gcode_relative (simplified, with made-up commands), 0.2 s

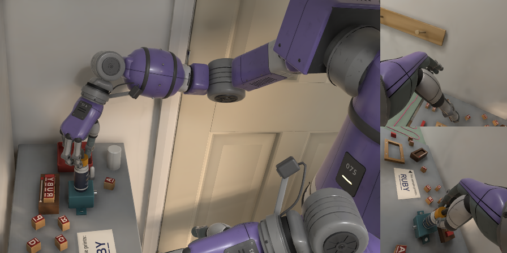R 408 -422 135, 0 0 -100, 83 56 0, 22, tips 16 28 124, 24 65 125, 5 64 125, -10 43 56. L 442 58 356, 26 -71 -65, -95 -31 -5, 96, tips 15 12 123, 21 -106 124, 4 -106 125, -13 -107 122. Base. Camera 696 442 884, -45 -69 -57, -88 46 14

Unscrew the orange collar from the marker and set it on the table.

T1 G91 G1 X-0.1 Y-0.4 Z-0.3 A0.0 B0.0 C-0.8 S8.1
T1 M100 (thumb) 0.7 -17.8 5.2
T1 M100 (index) 1.4 8.8 3.0
T1 M100 (middle) -0.7 6.3 3.6
